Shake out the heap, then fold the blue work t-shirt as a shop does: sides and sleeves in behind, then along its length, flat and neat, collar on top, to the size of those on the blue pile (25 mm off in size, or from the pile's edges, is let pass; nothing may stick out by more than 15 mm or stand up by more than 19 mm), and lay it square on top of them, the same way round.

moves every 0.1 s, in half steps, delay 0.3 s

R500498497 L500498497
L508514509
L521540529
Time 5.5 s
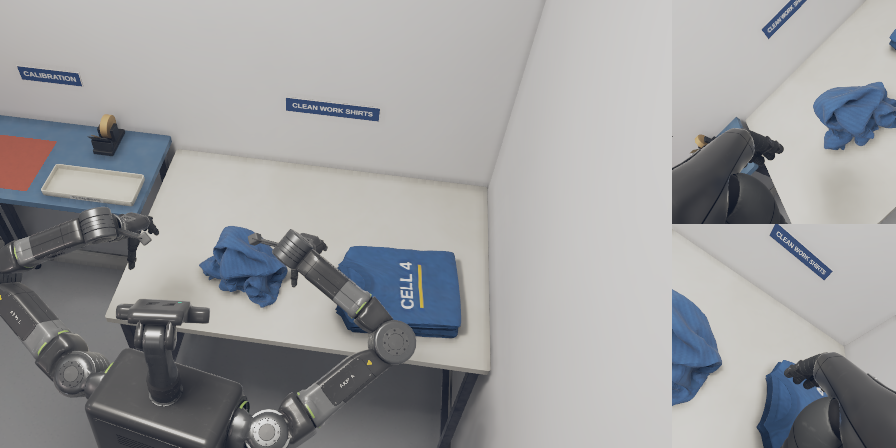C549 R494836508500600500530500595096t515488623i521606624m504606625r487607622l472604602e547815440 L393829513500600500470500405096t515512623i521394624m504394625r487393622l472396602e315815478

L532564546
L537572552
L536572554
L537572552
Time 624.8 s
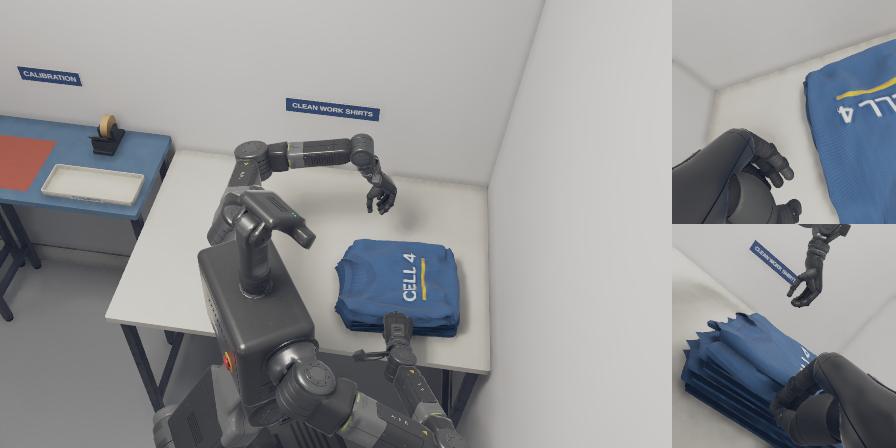C549 R555889495502588547504453588000t514548622i522552626m505550625r487547622l472549610e573831380 L546861581477595481407473476020t515471624i521435626m504436625r487435621l473433609e457819583

Rt503517492i498487494m499494497r500504500l500504500
Rt502508496i499492497m499497499
Rt500499499i499497499m499500500
Rt500497500i499498499
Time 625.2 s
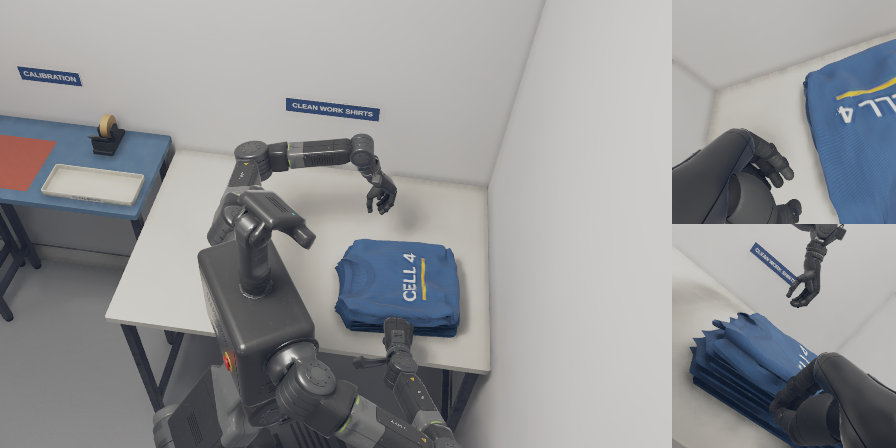C549 R555889491502588547504453588000t514548622i522552626m505550625r487547622l472549610e571830376 L546861581477595481407473476020t515471624i521435626m504436625r487435621l473433609e457819583

R497498497i499498499
R483498498
R463498499
R447498502
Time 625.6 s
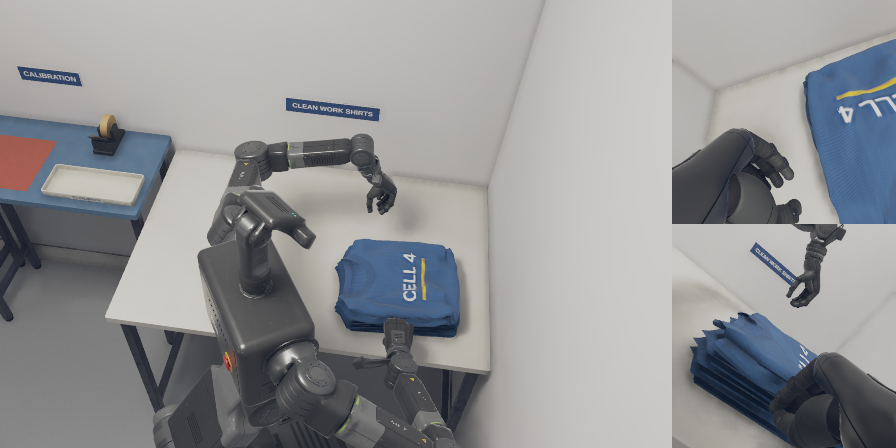C549 R555889491502588547504453588000t514545622i522552626m504550625r487551622l472553610e571830375 L546861581477595481407473476020t515471624i521435626m504436625r487435621l473433609e457819583

R444496504e500514516
R444496504
R448496503
R463498505
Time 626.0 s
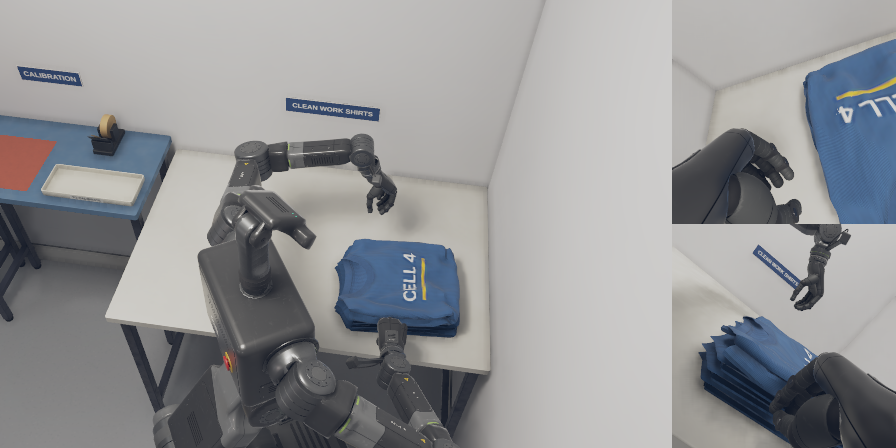C549 R549889491502588547504453588000t514544623i522552626m504550625r487551622l472553610e571832376 L546861581477595481407473476020t515471624i521435626m504436625r487435621l473433609e457819583

R482498507
R496500511i500498500
R502500512
R502498512
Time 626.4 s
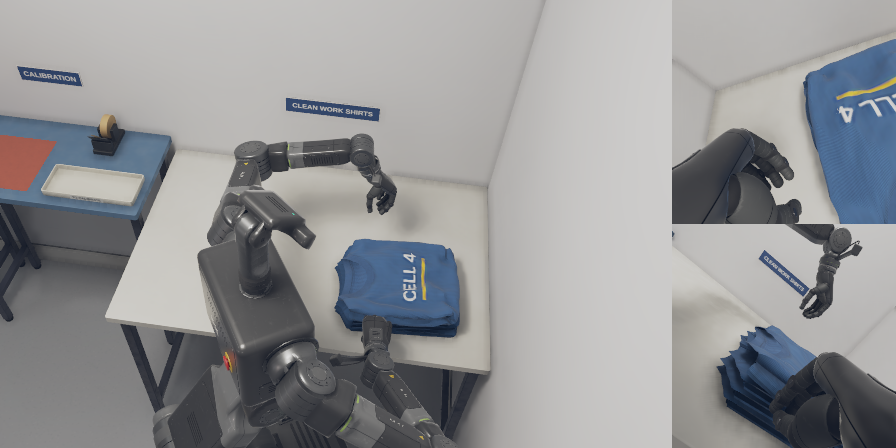C549 R540888492502588547504453588000t514544623i522552626m504550625r487551622l472553610e570835379 L546861581477595481407473476020t515471624i521435626m504436625r487435621l473433609e457819583

R500498510
R499498511i499498499
R499498511
R500498513
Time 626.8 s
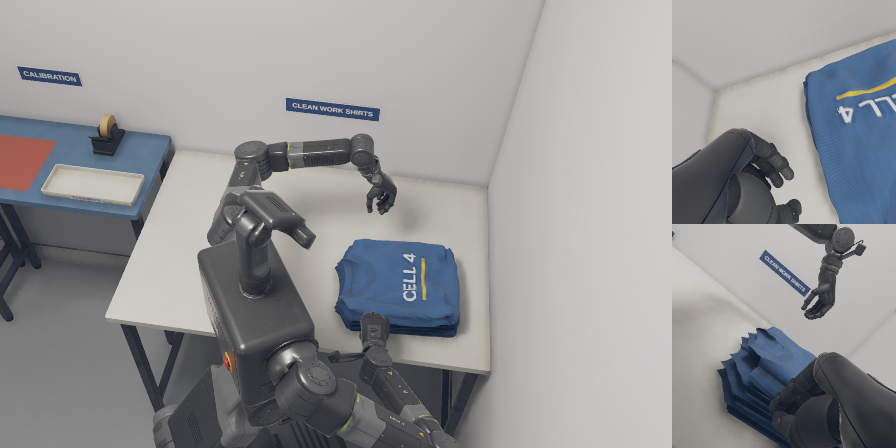C549 R539889494502588547504453588000t514544623i523552626m504550625r487551622l472553610e571836382 L546861581477595481407473476020t515471624i521435626m504436625r487435621l473433609e457819583

R502498512
R499498511t501510496i499493497m501497499r500496500l500496500
R500496510t503521490i498487494m501494497
R499498506t504526486i498483492m501493496
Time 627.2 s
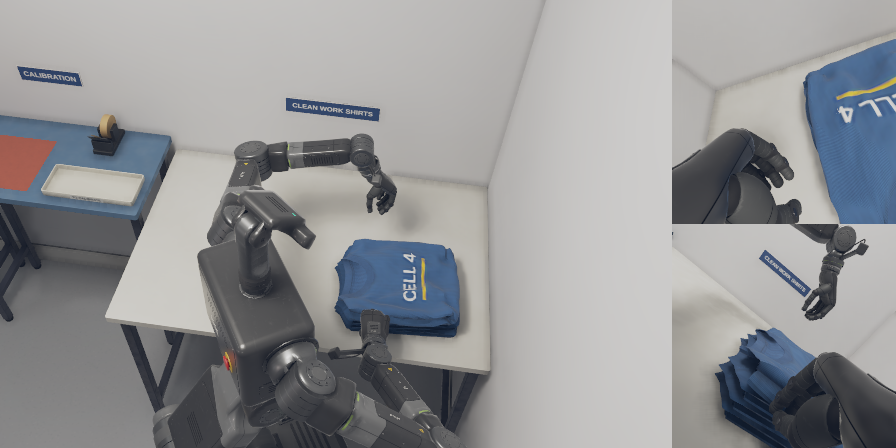C549 R539889497502588547504453588000t514544623i522552626m504550625r487551622l472553610e571836385 L546861581477595481407473476020t515471624i521435626m504436625r487435621l473433609e457819583

Rt504525488
R500498490
R499496480i503481492m501492496
R499498473
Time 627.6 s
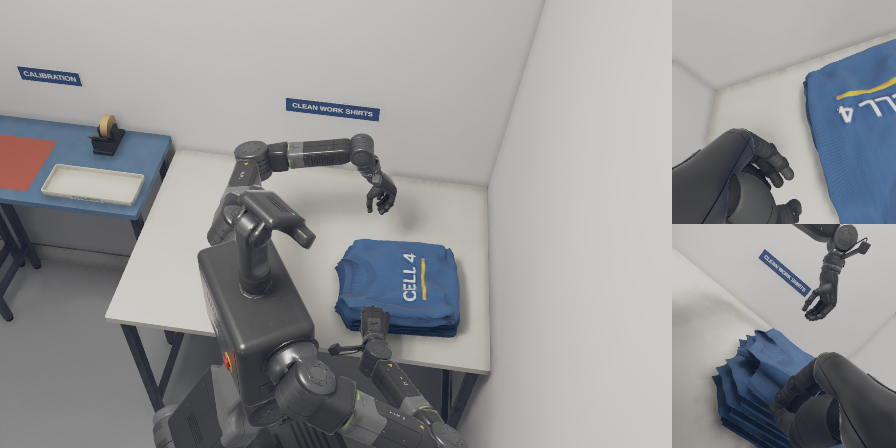C549 R540888499502588547504453588000t513548621i521552625m504550625r487547622l472550610e572836387 L546861581477595481407473476020t515471624i521435626m504436625r487435621l473433609e457819583

R497498471t506524488
R497498471e500490477
R503498472e500488477
R522498480
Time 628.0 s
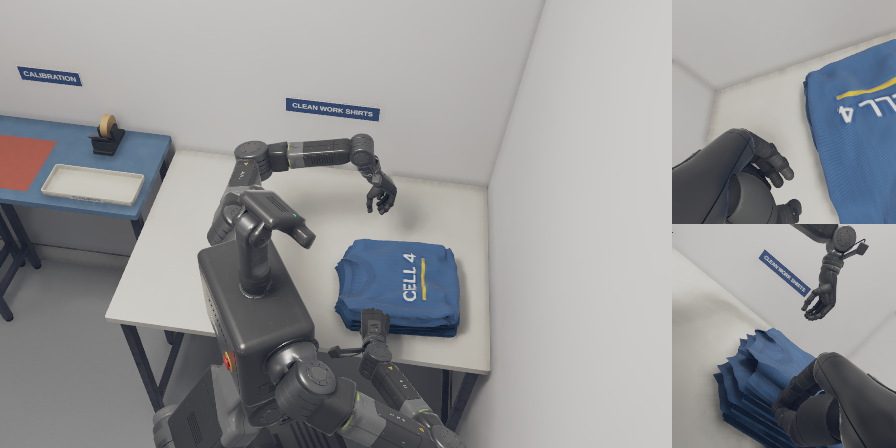C549 R539888497502588547504453588000t514549622i521553626m505551625r487547622l472549610e571836384 L546861581477595481407473476020t515471624i521435626m504436625r487435621l473433609e457819583

R545498489t503518490i497485493m499492496r500504500l500503500
R562498496t502510494i498489496m499495497l500504500
R566498498t501502498i500494498m499497499
R566500498t501496501i501497500m501500500
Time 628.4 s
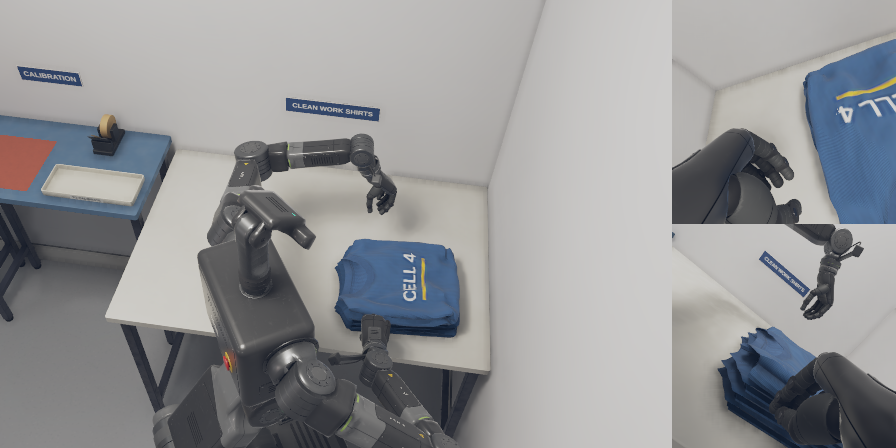C549 R540888492502588547504453588000t514550622i522552626m505551626r487547622l472549610e571834380 L546861581477595481407473476020t515471624i521435626m504436625r487435621l473433609e457819583

R564498497t501496500
R564498497i500498500
R564498497
R564498497t500499500m499500500
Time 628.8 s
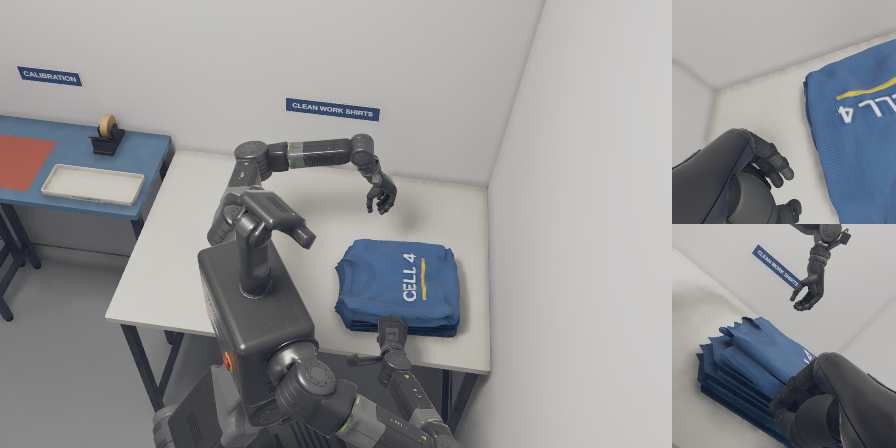C549 R552888492502588547504453588000t514547622i523552626m503550625r487551622l472553610e572830377 L546861581477595481407473476020t515471624i521435626m504436625r487435621l473433609e457819583

R563498498
R544498503
R519500508
R500498513m501499500
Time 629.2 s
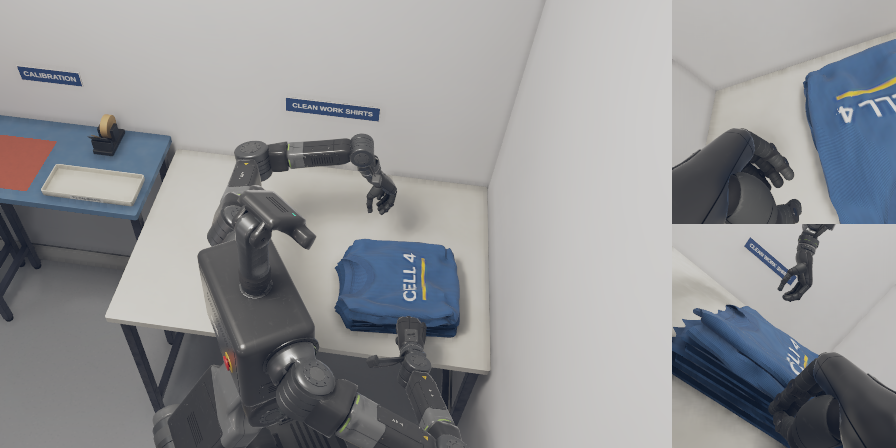C549 R563889492502588547504453588000t514544622i523551626m504551625r487551622l472553610e573827376 L546861581477595481407473476020t515471624i521435626m504436625r487435621l473433609e457819583

R497498515
R499498514
R500498513
R500498513m500499499
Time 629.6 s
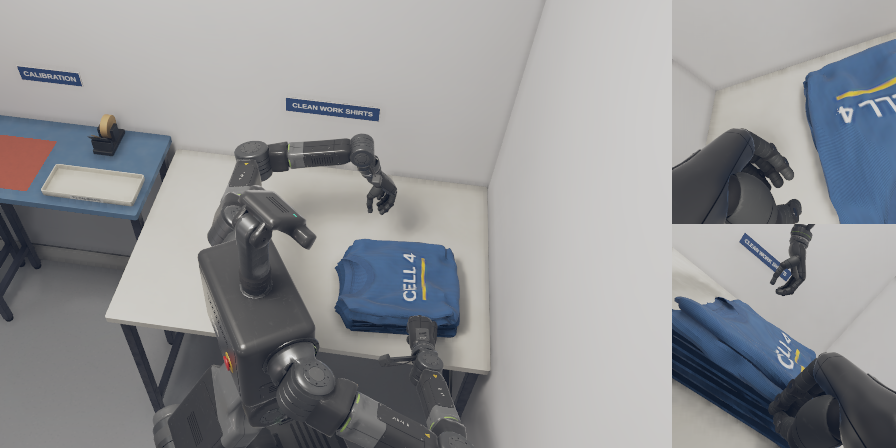C549 R571889493502588547504453588000t513543622i523550626m503551625r487551622l472553610e574826378 L547861581477595481407473476020t515471624i521435626m504436625r487435621l473433609e457819583

R499498514t502511497i499495498m500497498r500496500l500496500
R499498514t503521491i498489494m501494496
R497498513t504527487i497486493m501492496
R499498508i497487493
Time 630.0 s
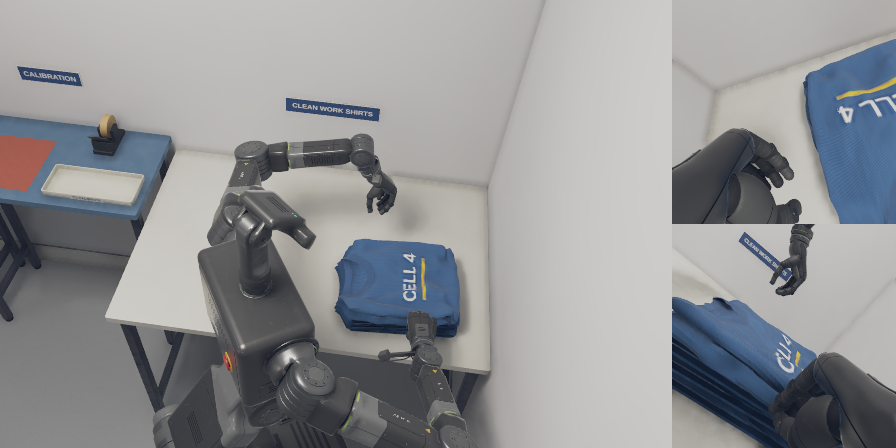C549 R571889496502588547504453588000t513543622i523550626m504550626r487551622l472553610e575826381 L546861581477595481407473476020t515471624i521435626m504436625r487435621l473433609e457819583

R498498501t505524488i497489494
R500496490i498489494
R500496477t508524489i500488494m502491495
R500496469
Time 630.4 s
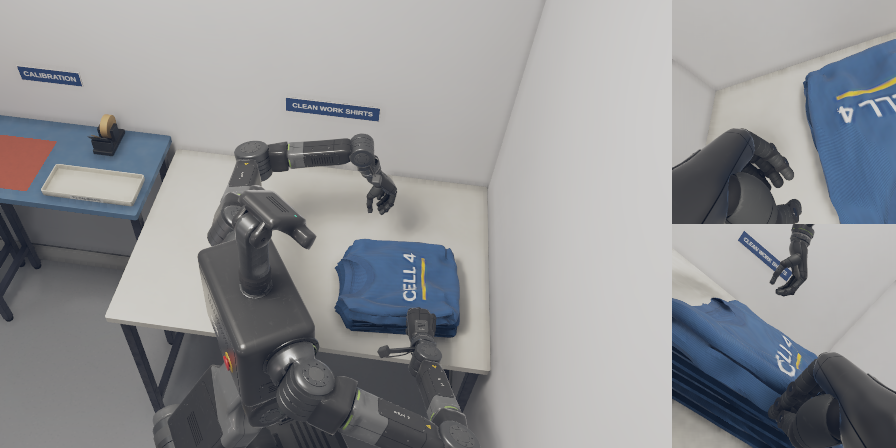C549 R570889499502588547504453588000t512547621i522546624m504550625r487547622l472549610e575826384 L546861581477595481407473476020t515471624i521435626m504436625r487435621l473433609e457819583

R499496467t507524488
R498496468
R499498470
R498498478m500488494
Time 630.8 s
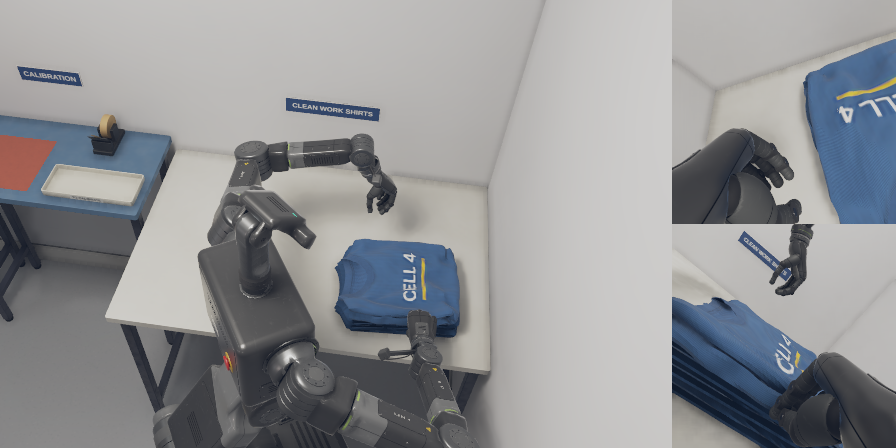C549 R571888496502588547504453588000t512549621i520547624m504553626r487547622l472549610e575826381 L546861581477595481407473476020t515471624i521435626m504436625r487435621l473433609e457819583

hold
Rt505511495i500494497m500492496r500504500l500504500
Rt503504498i501498499m500495497
Rt502498501i501501501m500497499
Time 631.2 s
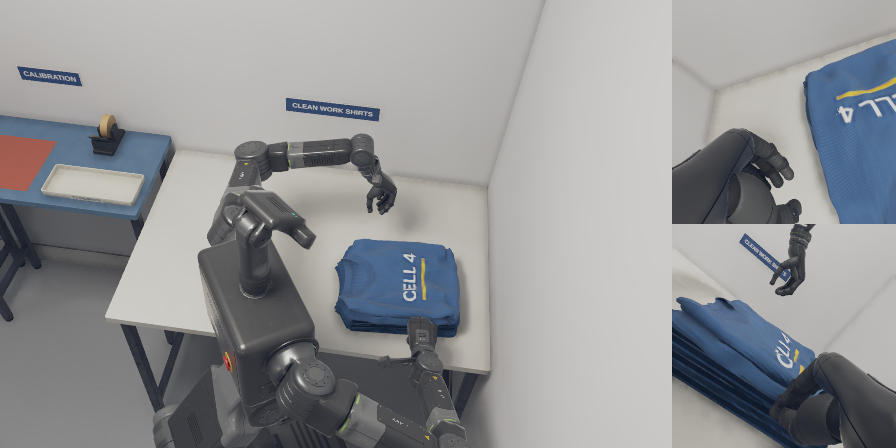C549 R570888491502588547504453588000t512550621i520547624m505553627r487547622l472549610e573826376 L546861581477595481407473476020t515471624i521435626m504436625r487435621l473433609e457819583

Rt502496501i501502501
R499496498t501496500i501501500m500498499
R493484495t501494500i502503501m500500499r500502500l500502500
R488468492t501493501i501505502
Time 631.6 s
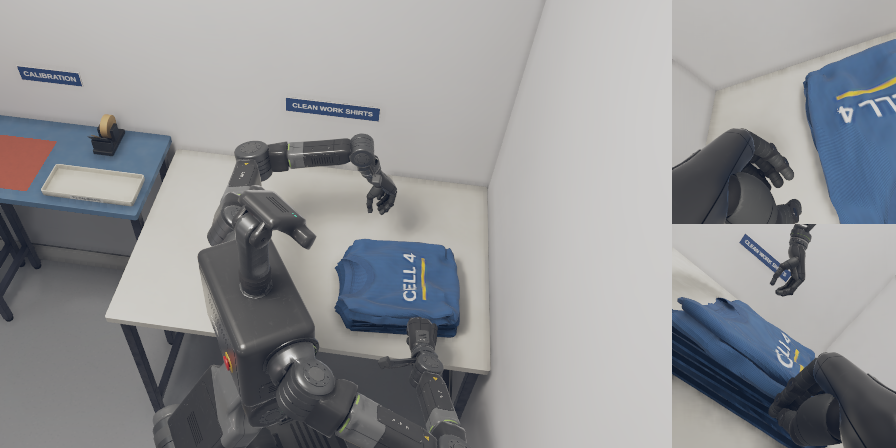C549 R570888491502588547504453588000t512549622i522549625m503553627r487551622l472553610e573825376 L546861581477595481407473476020t515471624i521435626m504436625r487435621l473433609e457819583

R486456489t500486502i501511502m499508500r500507500l500505500
R483456488t500491502i500506501m499504501r500504500
R461466496497504500500t500490501i499509500m500508500r500508500l501506499e512464506
R437478505494508499500t501498501i500507501m501501500r500502500l500503500e513478523
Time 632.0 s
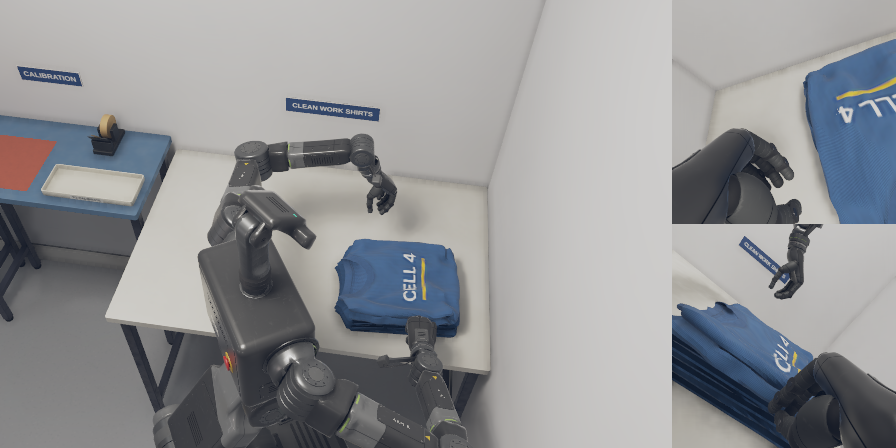C549 R569885490502588547504453588000t513543622i524553627m503553626r487553622l472555610e574823375 L547861581477595481407473476020t515471624i521435626m504436625r487435621l473433609e457819583

R419486511493510501500t501494500i499508498m501506499r500507500l500507500
R416488514491510502500t501499501i499502499m501501500r500502500l500503500
R416490514491510502500t501494501i499506499m501506500r500507500l500507500
R415488512492510499500t501498501i499502500m500502500r500502500l500503500
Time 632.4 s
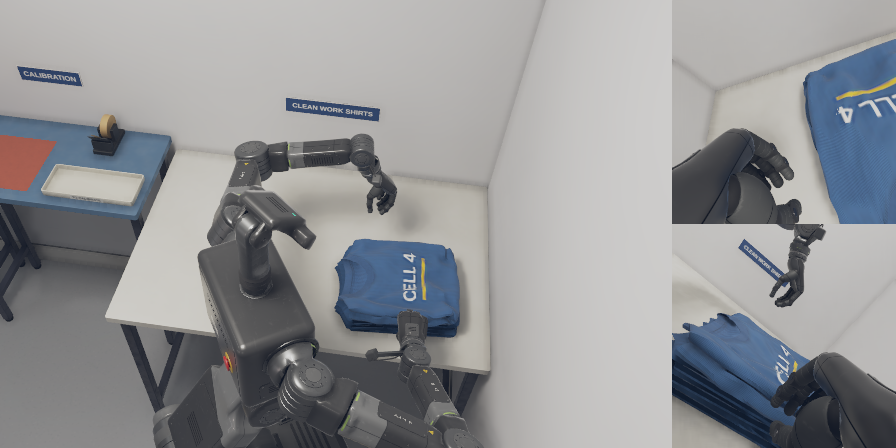C549 R563879490504589546506454589012t513533623i523560627m503560626r487560622l473560609e576817376 L546861580477595481407473476020t515471624i521435626m504436625r487435621l473433609e457818583

R416490511492510499500t501493500i499507500m500507500r500507500l500508500
R419488511493510501500t501490500i499510499m500510499r500510500l500511500e505526570
R445492508t501485500i500515499m500515499r501510500l500513500
Rt500483500i500517500m500517500r500513500l500517500
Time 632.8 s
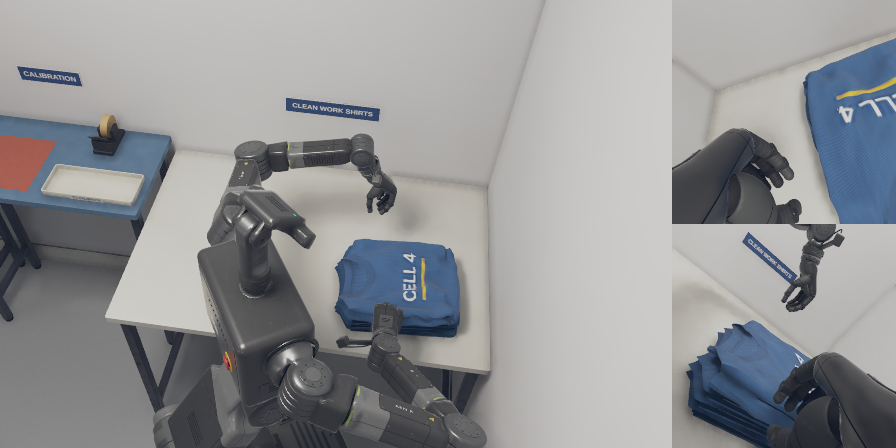C549 R547878493506591540513459591021t514529624i522565626m504565626r487565622l473567609e578820384 L546861581477595481407473476020t515471624i521435626m504436625r487435621l473433609e457818583

R497498497t500485500i500515500m500515500r500513500
R502498496500500500500r500513500
R500498497l500503499
R499498498
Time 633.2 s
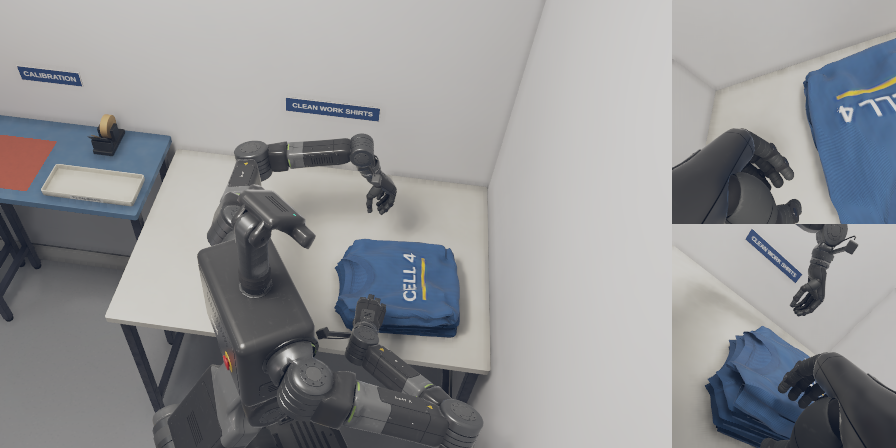C549 R536876495507593537517463591057t515511625i521583626m504583626r488579622l472586610e578824394 L546861581477595481407473476020t515471624i521435626m504436625r487435621l473433609e457819583

hold
Rt503501500i500502500
Rt528517500i501512498m500509501r499504500l500502499
Rt551542488i503534489m500526499r498517498l497507497
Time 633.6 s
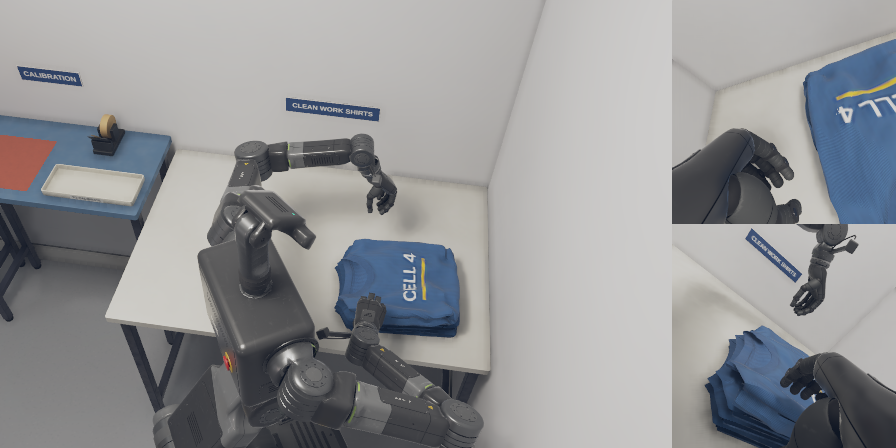C549 R536876494507593537517463591070t515505625i521589625m504589625r488589622l473590609e578823394 L546861581477595481407473476020t515471624i521435626m504436625r487435621l473433609e457819583

Rt552565470i504541481m500550487r497537490l494515493
Rt523575456i504538476m501551478r496543482l489527483
Rt492561459i503522482m501531483r497531483l490527479
Rt482535477m501511491l493518484
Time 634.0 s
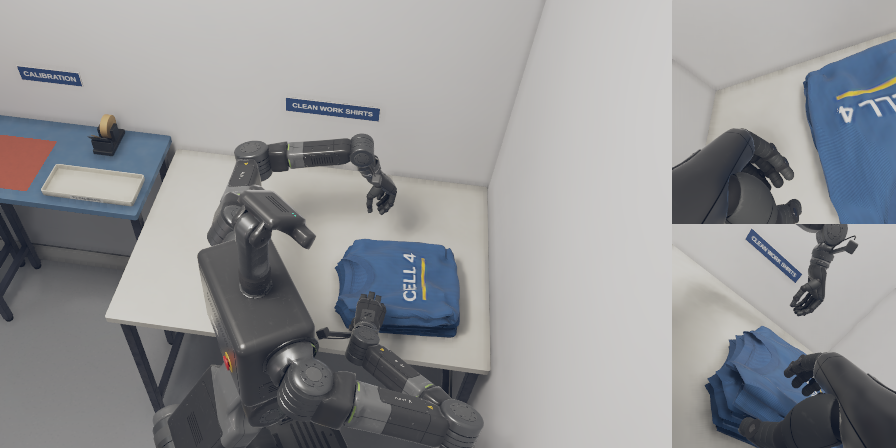C549 R536876494507593537517463591067t544520624i522604623m504600626r487595622l473590609e578823394 L546861581477595481407473476020t515471624i521435626m504436625r487435621l473433609e457819583

Rt487513493i501503496m500506494r499509492l497508491
Rt493504499r499506494l499504495
R497506497501498502500t495502500
R494520499504496502500i500501499
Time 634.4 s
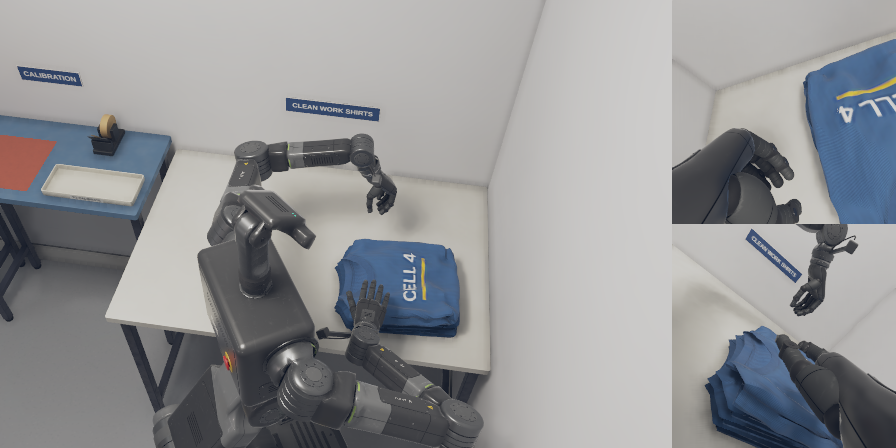C549 R536876494507593537517463591030t561601575i526642599m505649607r483639603l461618591e578823394 L546861581477595481407473476020t515471624i521435626m504436625r487435621l473433609e457819583

R493532501508494504500l499503496
R490538500511492504500l499504495
R490538500512492506500
R490538500511492504500e482536481
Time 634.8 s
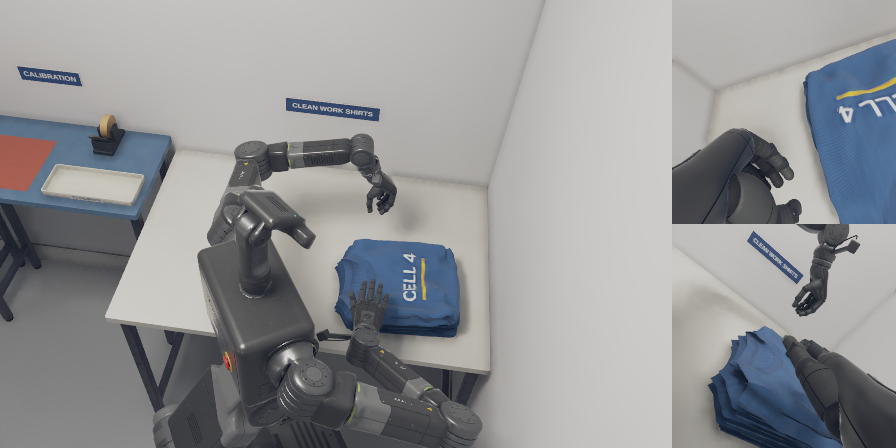C549 R536879495506592538516462591030t555604575i527644597m504653602r482644598l461619590e578825393 L546861581477595481407473476020t515471624i521435626m504436625r487435621l473433609e457819583

R490538500511492504500e481536482
R490540500511492504500e478538482
R490536500509494505500
R494528499505496503500
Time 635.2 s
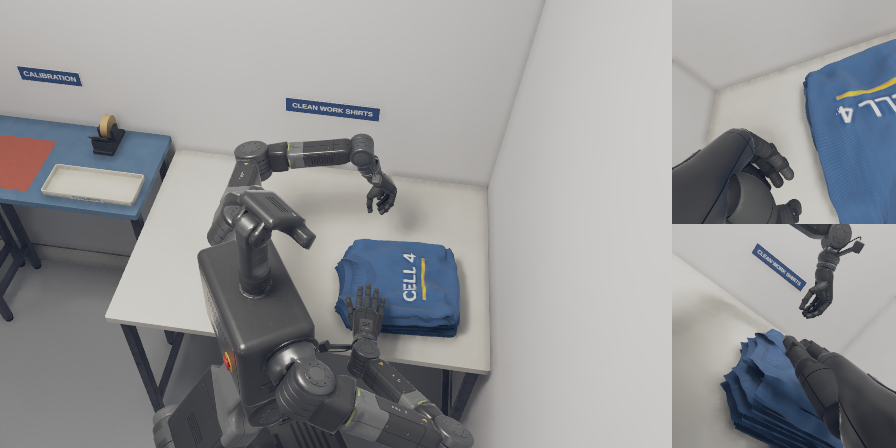C549 R534886496501589545512455589030t555604575i527644597m504653602r482644598l461620589e574832389 L546861581477595481407473476020t515471624i521435626m504436625r487435621l473433609e457819583

R497520497
R500518497
R500516497
R499516498
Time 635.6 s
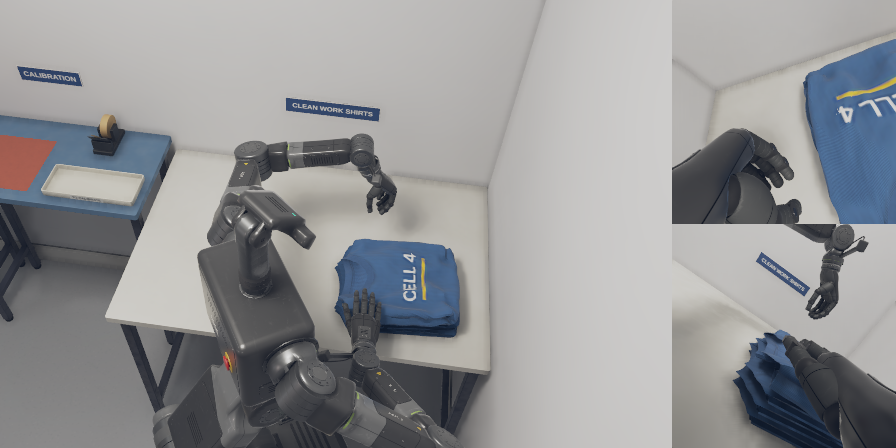C549 R532893496497587549510452587030t555604575i527644597m504653602r482644598l461620589e570839386 L546861581477595481407473476020t515471624i521435626m504436625r487435621l473433609e457819583

R500516497
R499516498
R500516497
R499516498
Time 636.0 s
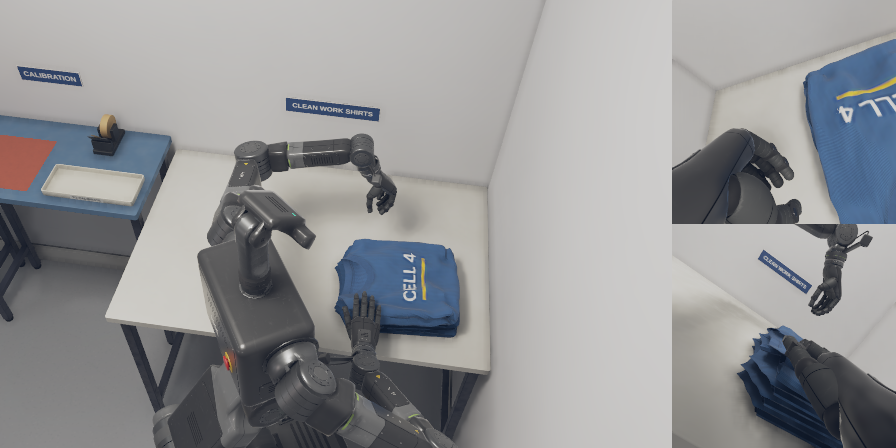C549 R532896496497587549510452587030t555604575i527644597m504653602r482644598l461620589e569841386 L546861581477595481407473476020t515471624i521435626m504436625r487435621l473433609e457819583

R500518497
R500518497
R500514497
Rl499503496
